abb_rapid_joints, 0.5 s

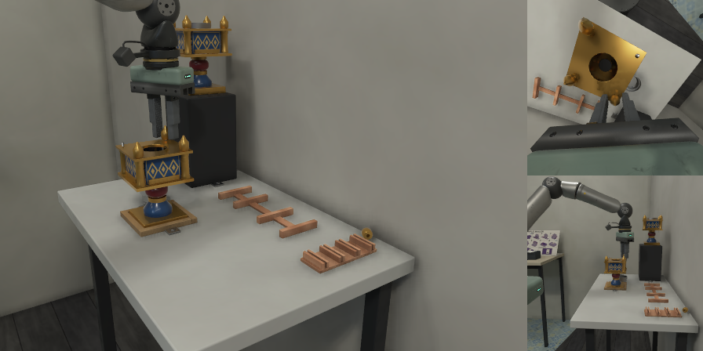R joints -51 38 -45 86 28 68 153, 564 213 156, 0 0 -100, -49 87 0, 25. Torso joints 499. Base. Camera 230 -583 357, 55 77 -32, 82 -57 1
MoveAbsJ [-51.4,37.5,-44.6,86.2,27.7,67.5,152.8], vmax, fine, tool0;
g_MoveTo 25.4;
Set_torso [499.2];
Set_base [0.0,0.0,0.0];

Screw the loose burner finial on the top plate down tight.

MoveAbsJ [-43.9,34.0,-32.1,85.9,19.3,65.6,99.3], vmax, fine, tool0;
Set_base [-0.2,0.0,0.0];
